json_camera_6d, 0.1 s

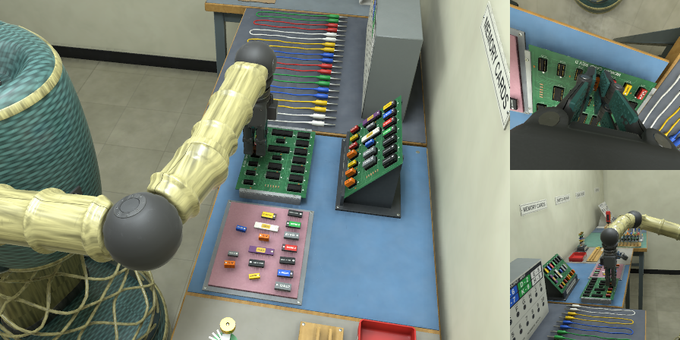R 1 -58 1292, 0 72 69, 17 -68 71, 9. Camera 911, 0 -72 -69
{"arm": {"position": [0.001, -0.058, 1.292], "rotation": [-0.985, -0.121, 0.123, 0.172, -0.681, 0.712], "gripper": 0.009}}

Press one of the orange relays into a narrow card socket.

{"arm": {"position": [0.001, -0.052, 1.298], "rotation": [-0.985, -0.121, 0.123, 0.173, -0.681, 0.711], "gripper": 0.000}}
